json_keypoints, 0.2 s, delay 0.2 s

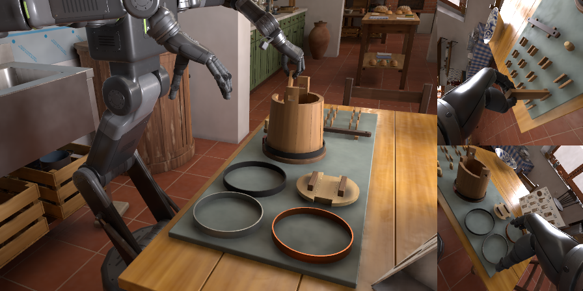R 369 -316 1093, 0 0 -100, 87 49 0, 96, tips 15 -12 123, 21 106 124, 4 106 125, -13 107 122, -28 104 102. L 408 423 975, -6 37 -92, -100 0 7, 9, tips 15 -34 124, 24 -58 125, 7 -59 125, -10 -40 60, -21 -40 55. Base. Camera 729 -1010 1315, -38 83 -41, 91 40 -2
{"right": {"points": [369.5, -316.2, 1212.9, 318.8, -344.0, 1092.9, 420.0, -287.3, 1093.0], "thumb": [15.0, -12.0, 123.1], "index": [21.1, 105.7, 124.2], "middle": [4.0, 106.3, 125.3], "ring": [-12.5, 106.7, 121.6], "little": [-28.1, 104.4, 102.2]}, "left": {"points": [415.4, 378.2, 1086.4, 393.4, 423.1, 976.4, 422.4, 423.1, 974.4], "thumb": [15.1, -34.3, 123.9], "index": [24.1, -58.4, 124.9], "middle": [6.6, -58.5, 125.2], "ring": [-9.8, -40.1, 60.5], "little": [-20.9, -40.1, 54.8]}, "base": [0.0, 0.0, 0.000]}

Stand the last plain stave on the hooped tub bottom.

{"right": {"points": [368.9, -316.2, 1213.2, 318.2, -344.0, 1093.1, 419.4, -287.3, 1093.3]}, "left": {"points": [413.2, 344.9, 1131.0, 398.7, 390.3, 1020.4, 418.7, 389.5, 1019.3], "thumb": [16.1, -47.9, 119.2], "index": [22.7, -51.5, 122.4], "middle": [6.1, -52.0, 122.5], "ring": [-9.8, -41.0, 56.6], "little": [-21.2, -40.9, 52.2]}, "base": [-0.1, -0.1, 0.000]}
